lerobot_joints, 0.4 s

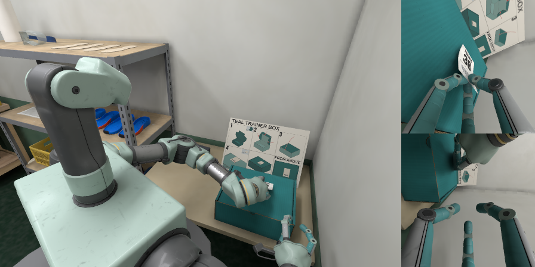R joints -13 8 15 134 65 -50 9, 461 -230 214, 94 34 -6, 20 -42 88, 36, tips 0 -26 146, 23 13 146, -23 13 146. L joints 72 2 -98 95 55 -115 -31, 589 -62 170, 83 6 -56, 54 21 82, 0, tips 0 8 147, 5 -3 145, -6 -4 146. Torso joints 496. Base. Camera -43 -304 800, 63 59 -51, 68 -74 -1
{"right_j1.pos": -12.9, "right_j2.pos": 8.4, "right_j3.pos": 14.7, "right_j4.pos": 134.2, "right_j5.pos": 64.8, "right_j6.pos": -50.2, "right_j7.pos": 9.3, "right_grip.pos": 25, "right_thumb_x.pos": 0.0, "right_thumb_y.pos": -25.8, "right_thumb_z.pos": 146.2, "right_index_x.pos": 22.5, "right_index_y.pos": 13.0, "right_index_z.pos": 146.5, "right_middle_x.pos": -22.8, "right_middle_y.pos": 13.4, "right_middle_z.pos": 146.1, "left_j1.pos": 72.3, "left_j2.pos": 2.2, "left_j3.pos": -97.9, "left_j4.pos": 95.3, "left_j5.pos": 54.7, "left_j6.pos": -115.4, "left_j7.pos": -31.2, "left_grip.pos": 0, "left_thumb_x.pos": 0.0, "left_thumb_y.pos": 8.1, "left_thumb_z.pos": 147.0, "left_index_x.pos": 5.4, "left_index_y.pos": -3.2, "left_index_z.pos": 145.2, "left_middle_x.pos": -5.6, "left_middle_y.pos": -3.5, "left_middle_z.pos": 146.0, "t1.pos": 495.8, "forward.pos": 0.0, "left.pos": 0.0, "turn_left.pos": 0.0}

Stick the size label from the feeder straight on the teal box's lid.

{"right_j1.pos": -12.9, "right_j2.pos": 8.4, "right_j3.pos": 14.7, "right_j4.pos": 134.1, "right_j5.pos": 64.8, "right_j6.pos": -50.1, "right_j7.pos": 9.3, "right_grip.pos": 25, "right_thumb_x.pos": 0.0, "right_thumb_y.pos": -25.7, "right_thumb_z.pos": 146.0, "right_index_x.pos": 22.5, "right_index_y.pos": 12.9, "right_index_z.pos": 146.5, "right_middle_x.pos": -23.5, "right_middle_y.pos": 13.8, "right_middle_z.pos": 146.2, "left_j1.pos": 71.0, "left_j2.pos": 2.1, "left_j3.pos": -98.5, "left_j4.pos": 94.4, "left_j5.pos": 55.1, "left_j6.pos": -112.6, "left_j7.pos": -31.2, "left_grip.pos": 0, "left_thumb_x.pos": 0.0, "left_thumb_y.pos": -4.8, "left_thumb_z.pos": 140.1, "left_index_x.pos": -6.0, "left_index_y.pos": 3.9, "left_index_z.pos": 137.4, "left_middle_x.pos": 7.4, "left_middle_y.pos": 4.5, "left_middle_z.pos": 136.7, "t1.pos": 495.8, "forward.pos": -0.1, "left.pos": 0.0, "turn_left.pos": 0.0}
